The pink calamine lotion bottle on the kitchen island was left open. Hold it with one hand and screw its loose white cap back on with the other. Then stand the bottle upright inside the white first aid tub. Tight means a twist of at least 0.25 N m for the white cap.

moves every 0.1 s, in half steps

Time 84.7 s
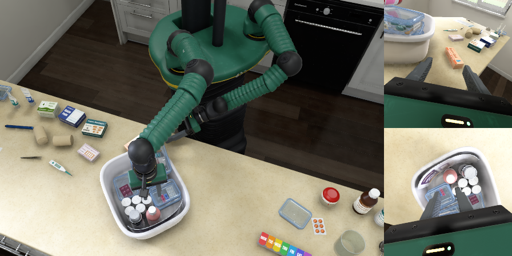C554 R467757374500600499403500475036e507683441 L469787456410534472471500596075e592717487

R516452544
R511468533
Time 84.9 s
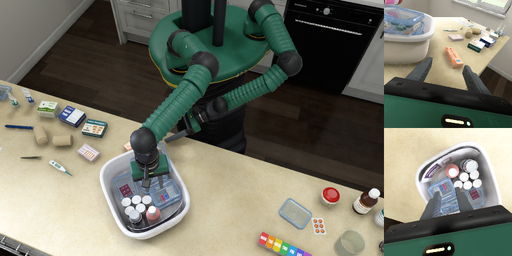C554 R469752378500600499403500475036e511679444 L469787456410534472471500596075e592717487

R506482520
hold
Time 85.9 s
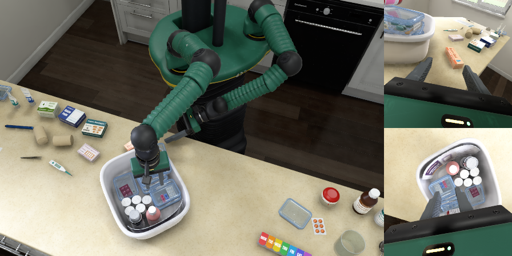C554 R469751379500600500403500475036e512677445 L469788456410534472471500596075e592717487

hold
hold
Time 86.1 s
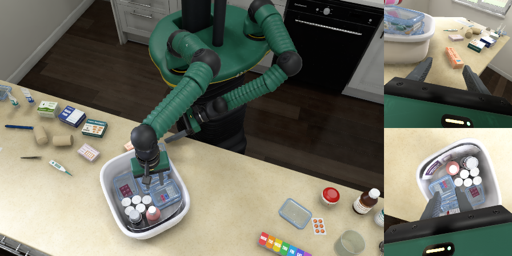C554 R469751379500600500403500475036e512677445 L469788456410534472471500596075e592717487

done
